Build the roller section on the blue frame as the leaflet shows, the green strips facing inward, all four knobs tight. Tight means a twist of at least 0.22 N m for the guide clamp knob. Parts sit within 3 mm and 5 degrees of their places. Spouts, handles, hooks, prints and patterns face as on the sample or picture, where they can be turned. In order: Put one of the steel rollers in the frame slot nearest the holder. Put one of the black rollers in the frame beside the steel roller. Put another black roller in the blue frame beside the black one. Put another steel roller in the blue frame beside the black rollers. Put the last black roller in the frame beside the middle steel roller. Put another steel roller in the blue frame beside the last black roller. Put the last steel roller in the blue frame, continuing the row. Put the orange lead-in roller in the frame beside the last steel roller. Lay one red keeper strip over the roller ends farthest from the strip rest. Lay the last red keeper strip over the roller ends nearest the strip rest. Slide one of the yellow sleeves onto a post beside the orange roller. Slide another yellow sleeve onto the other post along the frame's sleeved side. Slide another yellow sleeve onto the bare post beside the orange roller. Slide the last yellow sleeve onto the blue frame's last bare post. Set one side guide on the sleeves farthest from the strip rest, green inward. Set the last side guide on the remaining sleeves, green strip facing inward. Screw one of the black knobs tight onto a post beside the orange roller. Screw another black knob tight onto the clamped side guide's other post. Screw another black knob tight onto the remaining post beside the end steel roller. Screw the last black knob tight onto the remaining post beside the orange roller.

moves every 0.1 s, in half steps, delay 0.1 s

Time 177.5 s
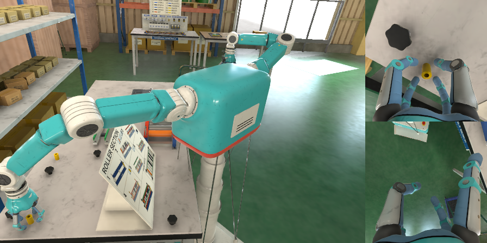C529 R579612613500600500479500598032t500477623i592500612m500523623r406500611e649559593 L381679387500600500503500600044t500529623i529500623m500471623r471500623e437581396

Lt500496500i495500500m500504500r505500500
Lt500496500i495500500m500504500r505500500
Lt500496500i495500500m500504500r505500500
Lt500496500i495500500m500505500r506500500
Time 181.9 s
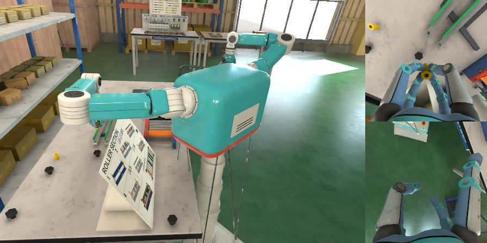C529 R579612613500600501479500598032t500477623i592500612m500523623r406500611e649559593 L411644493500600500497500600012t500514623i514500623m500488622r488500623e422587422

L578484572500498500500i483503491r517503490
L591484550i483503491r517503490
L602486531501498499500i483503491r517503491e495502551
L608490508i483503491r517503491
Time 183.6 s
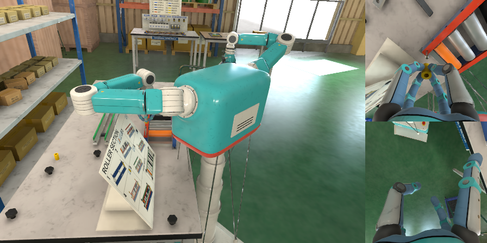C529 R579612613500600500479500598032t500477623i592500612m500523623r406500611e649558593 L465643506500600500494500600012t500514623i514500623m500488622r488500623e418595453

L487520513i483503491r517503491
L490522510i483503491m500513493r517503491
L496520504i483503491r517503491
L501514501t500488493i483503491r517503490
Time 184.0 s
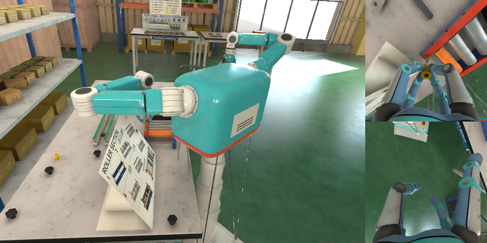C529 R579612613500600500479500598032t500477623i592500612m500523623r406500611e649558593 L463646508500600500494500600012t500514623i514500623m500488623r488500623e418597453

L504508499i483503491r517503490
L504506496i483504491r517503490
L504504496t500488494i483504491r517503490
L503504497i483504491r517504490
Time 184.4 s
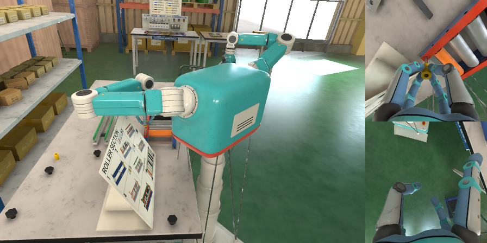C529 R579612613500600500479500598032t500477623i592500612m500523623r406500611e649558593 L464649508500600500494500600012t500514623i514500623m500488623r488500623e418599453

L501504499i483504491r517504490
L500506500i483504491r517504491
L499504501i483504491r517504491
L500502500i483504491r517504491
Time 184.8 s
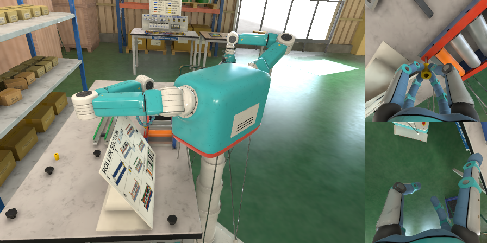C529 R579612613500600500479500598032t500477623i592500612m500523623r406500611e649558593 L464651508500600500494500600012t500514623i514500623m500488623r488500623e418600452

Li483504491r517504491
Li483504491r517504490
Li483504491r517504490
Li483504491r517504490e499490501
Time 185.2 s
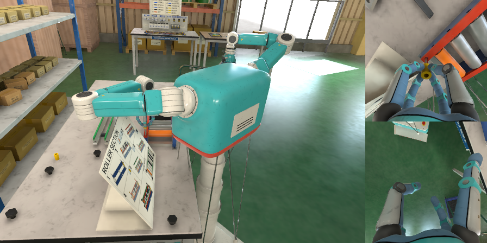C529 R579612613500600500479500598032t500477623i592500612m500523623r406500611e649558593 L464651508500600500494500600012t500514623i514500623m500488623r488500623e418600452

Li483504491r517504491e496468501
Li483504491r517504491e494444503
Li483504491r517504491e496436504
Li483504491r517504490e499440507
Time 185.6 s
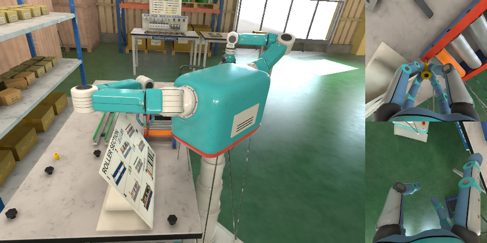C529 R579612613500600500479500598032t500477623i592500612m500523623r406500611e649559593 L464651508500600500494500600012t500514623i514500623m500488623r488500623e417594453

Li483504491r517504490e501440507
Li483504491r517504490e504440510
Li483504491r517504490e507442513
L500496500i483504491r517504491e510442516
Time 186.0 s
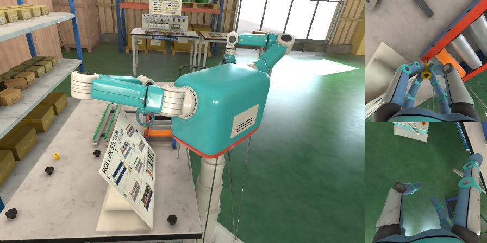C529 R579612613500600500479500598032t500477623i592500612m500523623r406500611e649559593 L464651508500600500494500600012t500514623i514500623m500488623r488500623e418581455

Li483504491r517504491e507462510
Li483504491r517504490
Li483504491r517504490
Li483504491r517504490
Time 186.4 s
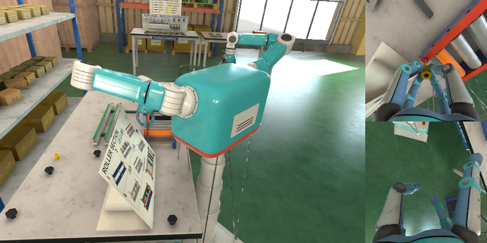C529 R579612613500600500479500598032t500477623i592500612m500523623r406500611e649559593 L464651508500600500494500600012t500514623i514500623m500488623r488500623e419573457

Li483504491r517504490
L500500500i483504491r517504490
L499520499i483504491r517504490
L500542497i483504491r517504490
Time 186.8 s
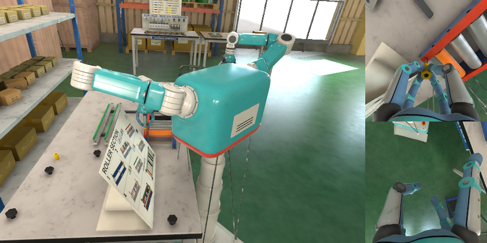C529 R579612613500600500479500598032t500477623i592500612m500523623r406500611e649559593 L464652508500600500494500600012t500514623i514500623m500488623r488500623e419573457

L500550500i483504491r517504490
L500546500i483504491m499512493r517504490
L500528500i483504491r517504490
Li483504491r517504490
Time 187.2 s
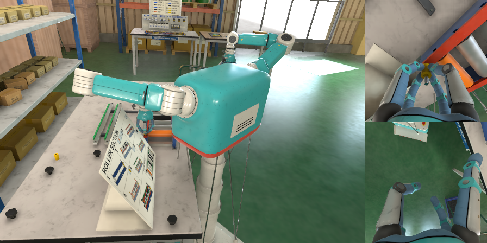C529 R579612613500600500479500598032t500477623i592500612m500523623r406500611e649559593 L464662508500600500494500600012t500514623i514500623m500488623r488500623e418580459

L500500500i483504491r517504490
Li483504491r517504490
Lt500491495i487503493m500510495r514503493
Lt500496498i495501498m500504498r505501498
Lt500501500i501500500m500499500r499500500
Lt500502500i502500500m500498500r498500500
Lt500503500i503500500m500497500r497500500
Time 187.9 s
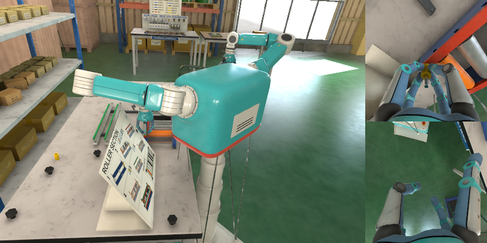C529 R579612613500600500479500598032t500477623i592500612m500523623r406500611e649559593 L464662508500600500494500600014t500514623i515500624m500487623r487500624e418581459

Lt500504500i504500500m500496500r496500500
Lt500509500i509500500m500490500r488500499
Lr490500499
Lr493500500
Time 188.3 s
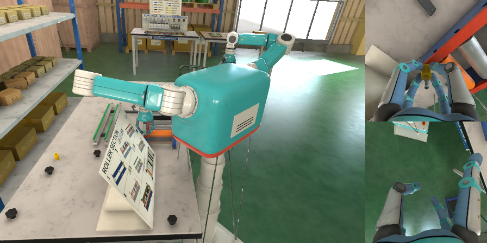C529 R579612613500600500479500598032t500477623i592500612m500523623r406500611e649559593 L464663508500600500494500600023t500519623i519500623m500482623r482500623e418581459

hold
hold
hold
L496468499
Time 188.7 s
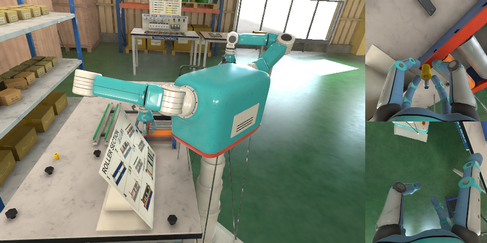C529 R579612613500600500479500598032t500477623i592500612m500523623r406500611e649559593 L464663508500600500494500600036t500525623i525500623m500475623r475500623e418581459

L487440499
L462426502500498500500
L434424502500496500500e505448441
L417426502500494500500e508452438
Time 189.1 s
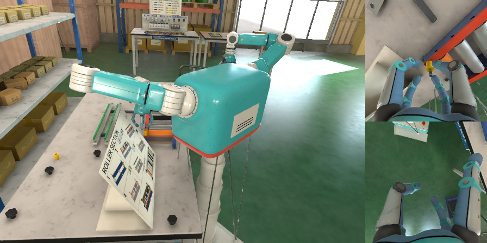C529 R579612613500600500479500598032t500477623i592500612m500523623r406500611e649559593 L458651508500600500493500600036t500525623i525500623m500475623r475500623e419574454

L414428502
L411434493500496500500
L409440481499494501500
L409454461499494501500
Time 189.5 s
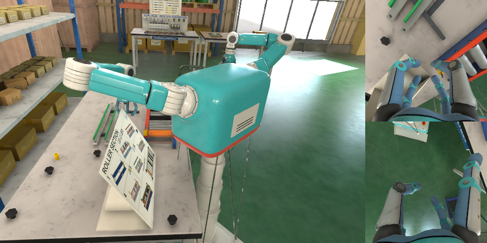C529 R579612613500600500479500598032t500477623i592500612m500523623r406500611e649559593 L439636508500600500489500599036t500525623i525500623m500475623r475500623e421566441

L413468442500494500500
L422484425500494500500
L429498416501494501500
L436508408500494503500
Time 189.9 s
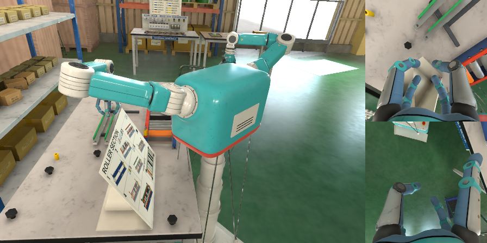C529 R579612613500600500479500598032t500477623i592500612m500523623r406500611e649559593 L421631495500600500485500599036t500525623i525500623m500475623r475500623e424565426

L444516406499494501500
L449522404500494500500
L450524403500494500500
L453524403500494500500
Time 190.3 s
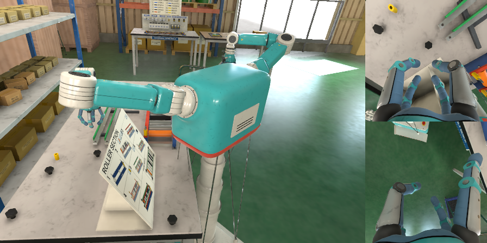C529 R579612613500600500479500598032t500477623i592500612m500523623r406500611e649559593 L409635474500600501480499598036t500525623i525500623m500475623r475500623e431567409

L453524403500494500500
L453526403499494501500
L453526403499496501500
L453524403500496500500
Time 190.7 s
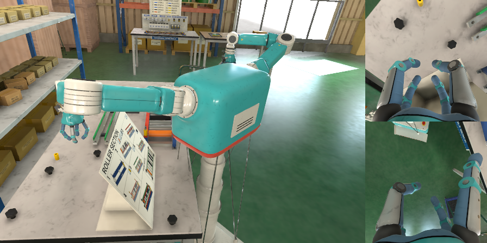C529 R579612613500600500479500598032t500477623i592500612m500523623r406500611e649559593 L399641453500600500476500597036t500525623i525500623m500475623r475500623e439567399

L453524403500494500500
L451524401500494500500
L453524403500494500500
L453526403499494501500
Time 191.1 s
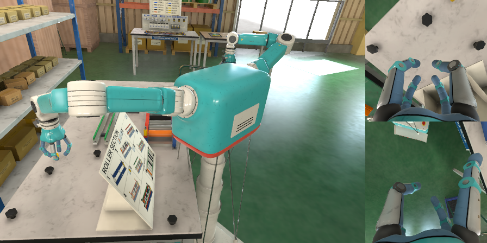C529 R579612613500600500479500598032t500477623i592500612m500523623r406500611e649559593 L388647432500600501472500596036t500525623i525500623m500475623r475500623e443566394

L453526403499496501500
L454526404500496500500
L453524405500494500500
L454524407
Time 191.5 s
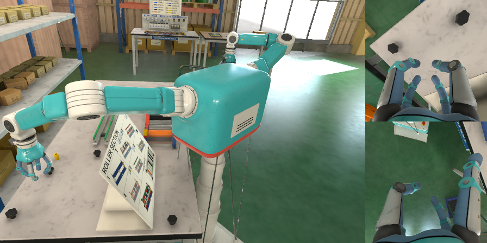C529 R579612613500600500479500598032t500477623i592500612m500523623r406500611e649558593 L378653411500600500468500595036t500525623i525500623m500475623r475500623e442568395

L459522414499496501500
L467518431e470522527
L474512449500498500500
L483502475501498501500
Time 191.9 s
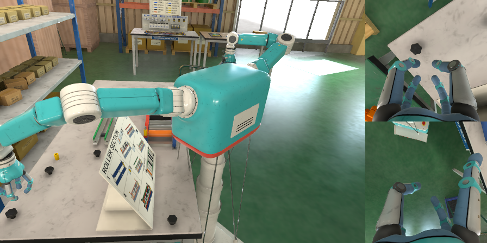C529 R579612612500600501479500598032t500477623i592500612m500523623r406500611e649559593 L370657395500600500466500594036t500525623i525500623m500475623r475500623e436573400

hold
hold
hold
hold
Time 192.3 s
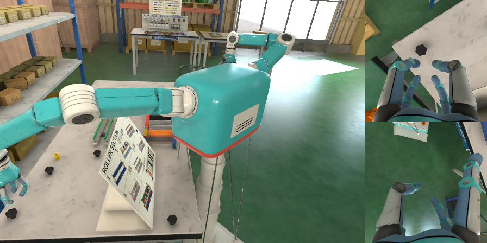C529 R579612613500600501479500598032t500477623i592500612m500523623r406500611e649559593 L369658392500600500465499594036t500525623i525500623m500475623r475500623e434574402

hold
B500500498
B500500491
B499500481
B499500469
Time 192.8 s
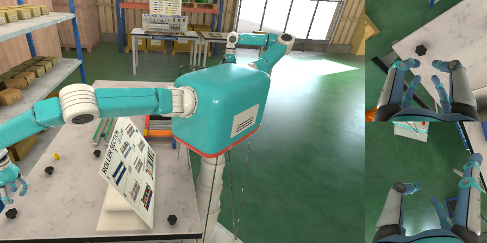C529 R579612612500600500480500598032t500477623i592500612m500523623r406500611e649559593 L369658393500600500465500594036t500525623i525500623m500475623r475500623e434574402

L500498500 B499499459
R503498500 B498498451
L499498504 B498498443
B498497435
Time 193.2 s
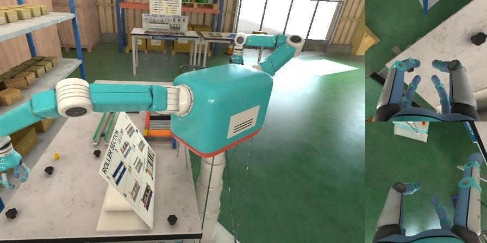C529 R592612608500600500490500600032t500477623i592500612m500523623r406500611e659559581 L359658413500600500475500597036t500525623i525500623m500475623r475500623e425575414

R501498499 L500498503 B498496429
B497495423
L500498503500502500500 B497494418
B497492416
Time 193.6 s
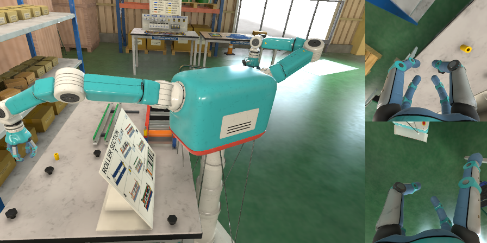C529 R614612597500600500509500600032t500477623i592500612m500523623r406500611e674558557 L348658450500600500494500600036t500525623i525500623m500475623r475500623e412575439

B497491414
B496490414
B495489416
B495486421
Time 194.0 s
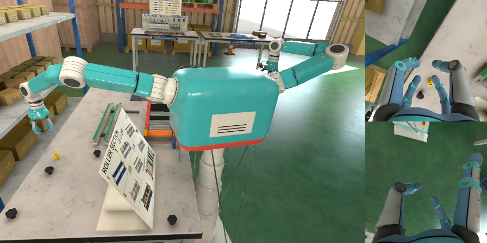C529 R637612578500600500533500595032t500477623i592500612m500523623r406500611e686558525 L343658499500600500519500598036t500525623i525500623m500475623r475500623e403575473

B495484425
B495483429
B495481435
L499498496 B496480442
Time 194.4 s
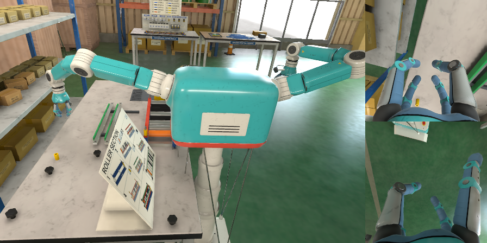C529 R652612558500600500552500586032t500477623i592500612m500523623r406500611e690558496 L349658542500600500539500592036t500525623i525500623m500475623r475500623e402575504

B497478450
R501498501 B497477457
B498476467
L499498496 B500476475
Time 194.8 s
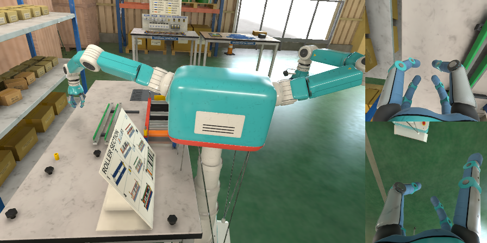C529 R660612543500600500562500578032t500477623i592500612m500523623r406500611e688558477 L357658567500600500551500586036t500525623i525500623m500475623r475500623e405574522

R500498500 L500498497 B501475484
hold
L497498497500498500500
hold
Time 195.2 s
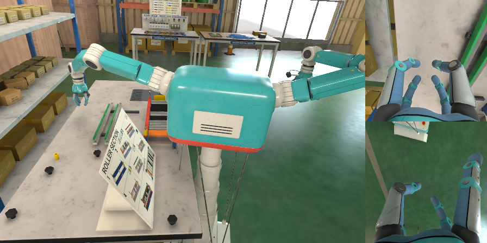C529 R661612538500600500565500576032t500477623i592500612m500523623r406500611e688559471 L359658573500600500554500584036t500525623i525500623m500475623r475500623e406574526

L500498497
hold
hold
hold
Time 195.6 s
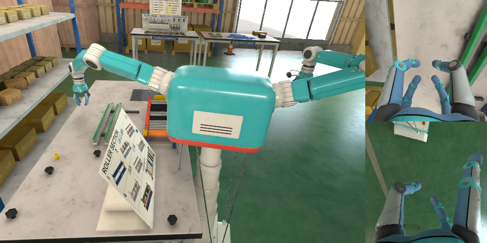C529 R662612537500600500566500575032t500477623i592500612m500523623r406500611e688559470 L360658574500600500554500584036t500525623i525500623m500475623r475500623e406574527

hold
hold
B501500500
B507500502
